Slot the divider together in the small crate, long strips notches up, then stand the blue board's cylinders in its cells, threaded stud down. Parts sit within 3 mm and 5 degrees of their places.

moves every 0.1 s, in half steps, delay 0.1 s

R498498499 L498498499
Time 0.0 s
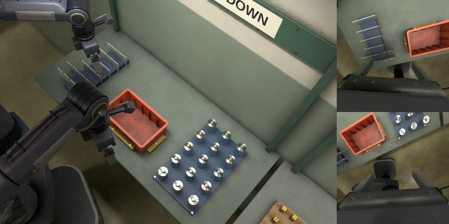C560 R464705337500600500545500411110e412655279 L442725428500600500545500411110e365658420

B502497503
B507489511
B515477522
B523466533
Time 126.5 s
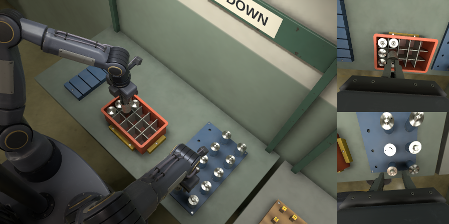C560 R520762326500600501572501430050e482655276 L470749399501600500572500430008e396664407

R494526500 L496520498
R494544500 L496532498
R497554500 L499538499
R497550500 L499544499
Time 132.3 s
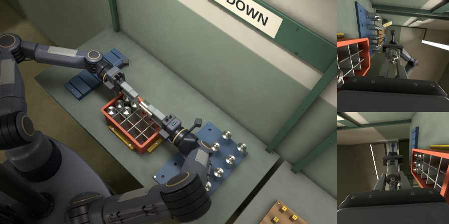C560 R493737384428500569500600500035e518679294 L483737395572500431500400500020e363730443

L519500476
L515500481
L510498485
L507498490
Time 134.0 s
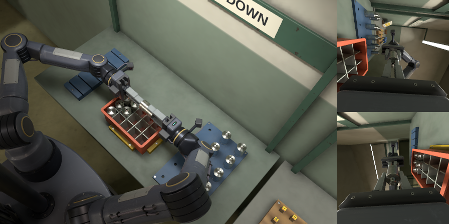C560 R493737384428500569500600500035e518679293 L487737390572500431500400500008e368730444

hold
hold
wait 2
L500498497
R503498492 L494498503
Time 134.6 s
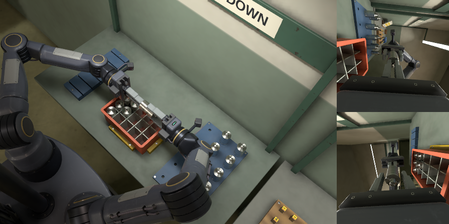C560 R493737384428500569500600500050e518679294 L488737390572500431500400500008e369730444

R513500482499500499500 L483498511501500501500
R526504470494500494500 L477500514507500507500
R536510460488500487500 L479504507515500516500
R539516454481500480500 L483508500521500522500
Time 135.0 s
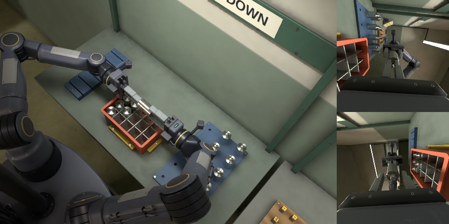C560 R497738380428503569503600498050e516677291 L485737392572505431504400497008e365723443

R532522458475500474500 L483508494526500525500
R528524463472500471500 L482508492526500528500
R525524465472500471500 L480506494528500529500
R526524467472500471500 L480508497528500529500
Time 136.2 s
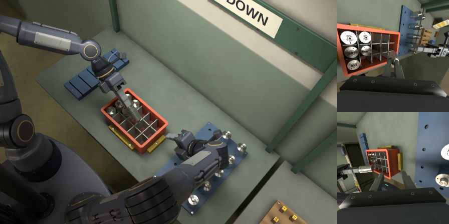C560 R515752357453576545555565447050e497661286 L473743391546577456556436446008e374668414

R528520463472500471500 L477504499526500528500
R528518463472500471500 L477504499526500528500e526482478
R529518461471500470500 L477502499528500529500
R529518461472500471500 L477502502526500528500
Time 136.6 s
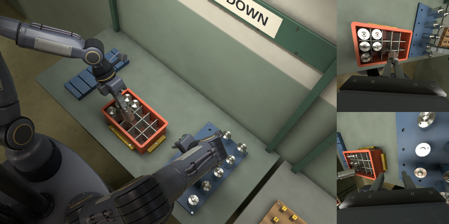C560 R521756351468590530565544438050e494659286 L469744391531590471565457437008e378664409

R529518461472500471500 L476500501526500528500
R529516461472500471500 L476504501526500528500
R526514464474500472500 L480508499525500526500
R522510471479498478500 L484514501519500520500
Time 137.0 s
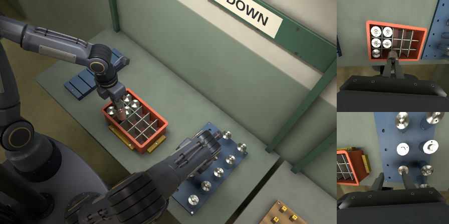C560 R528760342490599509571514431050e491658288 L465745391509599491572487431008e386662405

R516506479485498484500 L489518500514502514500
R506502489492500491500 L493516501508502509500
R500500494 L496510498
hold
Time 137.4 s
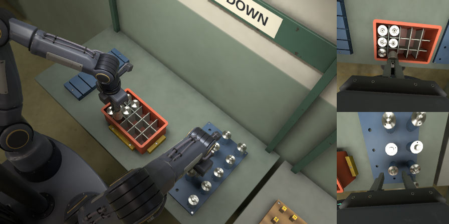C560 R531762338500600500572500431050e491658289 L463748392500600500572500430008e391662405

hold
hold
R500512500 L499508499
R500526500 L499520499
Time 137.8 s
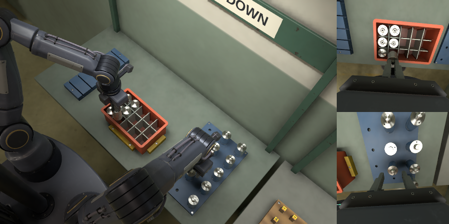C560 R531762338500600500572500431050e491658289 L463749392500600500572500430008e391663406

R499544499 L497532500
R499554499500500497500 L497538500
R499550499 L499542499
R497536500 L499546499
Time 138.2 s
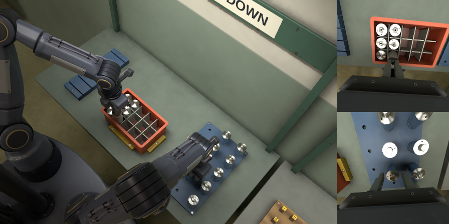C560 R531773338501600500572499431050e495660294 L463757392500600500572500430008e394664407

R499518499 L499544499
R499504499 L497540500e517516517
L499528499
L497516500
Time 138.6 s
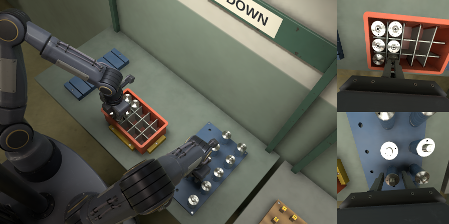C560 R531775338501600500572499431050e496661295 L463766392500600500572500430008e398667410

L499506499
hold
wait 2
R497498500500500500460 L497500500499498499510
R497498500500500500460 L497500500500498497505
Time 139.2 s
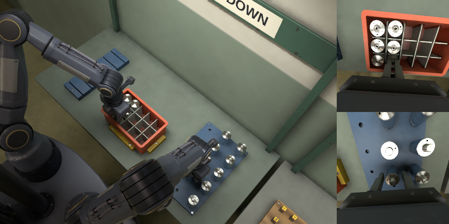C560 R531775338501600500572499431050e496661295 L463767392500600500572500430008e398667410

R499498499500500500460 L497500500501500499500
hold
R499498499500500500463
hold
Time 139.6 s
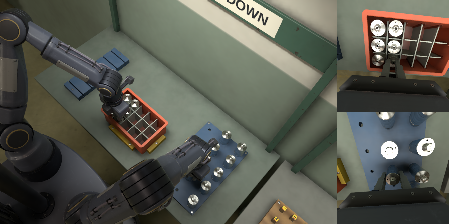C560 R531775338501600500572499431035e496661295 L463767392500600500572500431013e398667410

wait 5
R497486500501500501500 L499488499
R497470500504500504500 L499472499497500497500
R497446503511500512500 L502456496490500490500
R493426504518500519500 L504452496482500481508
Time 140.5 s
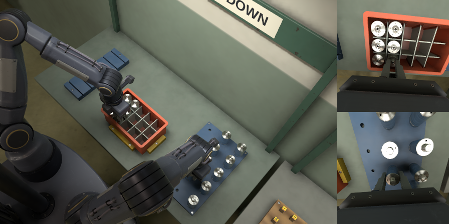C560 R531771338498600502572502431035e494660291 L463763392502600499572498431013e394666409

R490414507523500525500 L511460497475500474500
R486414511526500528500 L516474499472500471500
R481430521528500529500 L518482499472500471500
R472448532528500529500 L518482499472500471500
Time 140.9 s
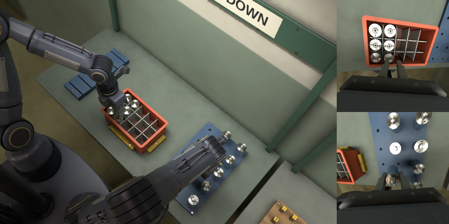C560 R529755340481596518570527433035e491658283 L466756391519596482569473433021e383666411

R464468540528500529500 L520482501472500471500e461524532
R459480547528500529500 L518482502472500471500e464532537
R458486548528500529500 L518482502472500471500e464538540
R458486548528500529500 L518480499472500471500
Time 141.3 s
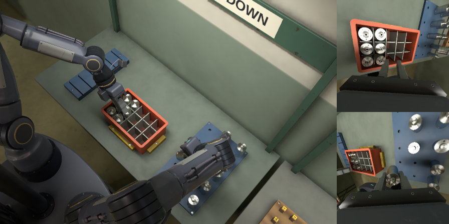C560 R522749349462585536561553441035e493659284 L470752392538585464561447441021e375671418

R456486547528500529500 L518480499472500471500
R456484547528500529500 L517480500472500471500
R456484547528500529500 L516480502472500471500
R458482548528500529500 L517478503471500470500
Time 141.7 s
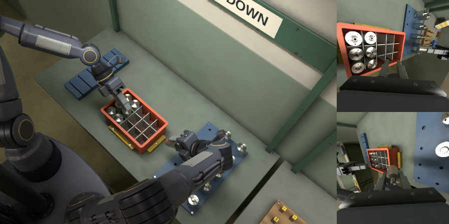C560 R515746358448570550550572452035e497661285 L474749392552570450550428452021e370679424

R459482547528500529500 L517478503472500471500
R458482546528500529500 L517476503472500471500
R459482544528500529500 L516476502472500471500
R459482544528500529500 L516476502471500470500
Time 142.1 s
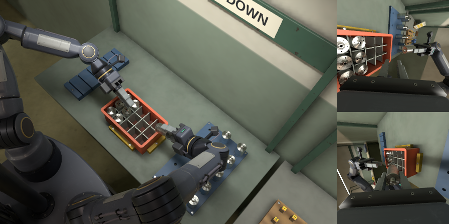C560 R505743369435543562531590470035e505667288 L478744393565543438531410470021e364701437

R462482544528500529500 L516476502472500471500
R462482544528502529500 L514476503472500471500e492620530
R462480541526502528500 L513478505474500472500e498614521
R467482535523500525500 L510480504478500474500
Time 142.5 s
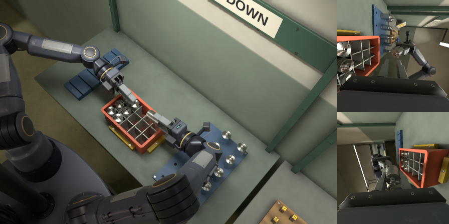C560 R498739379429517569512599488035e513674292 L481739394571516432512401489021e362723442

R477488525518500516500 L507484502484500480500
R487492515512500510500 L504490499489500488500
R491494505 L501494499
L499498499499500499500
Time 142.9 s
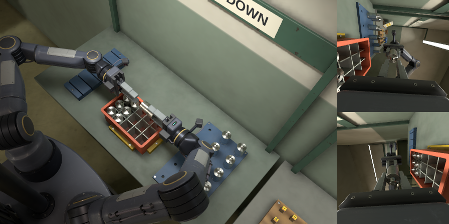C560 R493737384428501569501600500035e517678294 L483737394572500431500400500021e362734443

L499498499
R499500499
hold
hold
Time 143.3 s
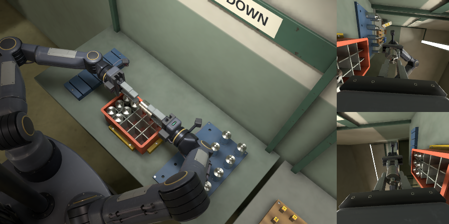C560 R493737384428501569501600500035e517678294 L483737394572500431500400500021e363734443

L509500489
L516500479
L519498476
L516498482
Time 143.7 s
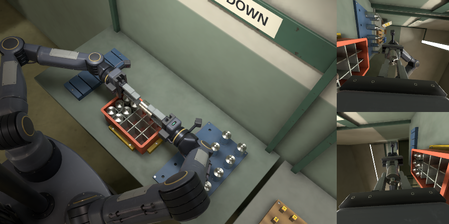C560 R493737384428501569501600500035e517678294 L486737392572500431500400500021e366734444

L512498486
L507500490
L503500494
hold
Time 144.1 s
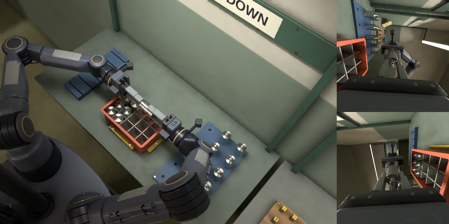C560 R494737384428501570501600500035e517678294 L487737390572500431500400500021e368734444

L500498497500500500478
hold
hold
hold
hold
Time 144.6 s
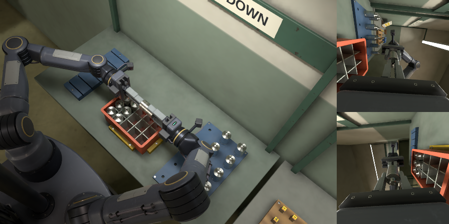C560 R494737384428500570500600500035e517678294 L487737390572500431500400500008e368734444

hold
hold
hold
R497500500500500500515
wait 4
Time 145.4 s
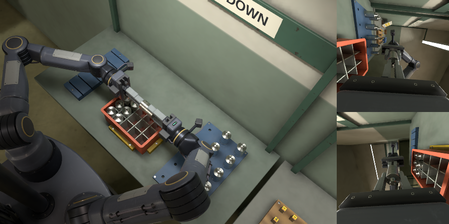C560 R493737384428500569500600500049e518678294 L488737390572500431500400500008e368734444

hold
R504500493 L494498503500500500500
R513500485 L486500511501500501500
R526502472494500494500 L484500515507500507500
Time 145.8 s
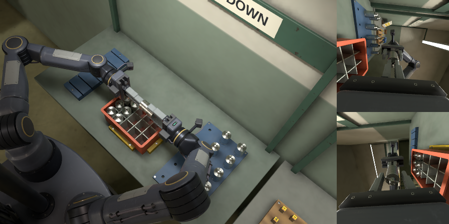C560 R495737383428500569500600500050e518678294 L487737391572501431500400500008e367733444

R539508463488500487500 L490504510515500516500
R545516463481500480500 L498506504523500522500
R543522467477500475500 L501508501525500526500
R537524475474500472500 L503508503526500528500
